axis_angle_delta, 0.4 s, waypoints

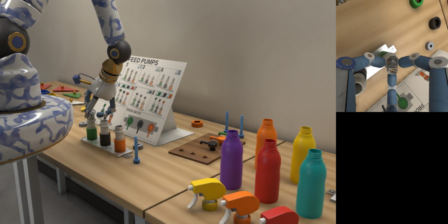R 345 81 97, -15 47 -87, 86 49 11, 27, tips 0 -22 133, 19 10 133, -18 11 133. Base. Camera -299 -952 435, 67 69 -27, 72 -70 -1

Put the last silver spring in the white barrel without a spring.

position: 0.0 0.0 0.0; gripper: 1.7; thumb: 0.0 0.4 -0.2; index: -0.6 -0.3 -0.2; middle: 0.6 -0.4 -0.2
base: 0.0 0.0 0.0
